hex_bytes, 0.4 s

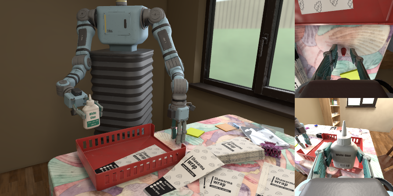R -220 309 833, 69 26 -68, -70 0 -72, 64. L 136 442 896, 1 100 0, -50 0 87, 36. Camera 466, 0 28 96, 100 -1 0

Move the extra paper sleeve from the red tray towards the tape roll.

8008008008008008007FB7FC7FD751800800800B27
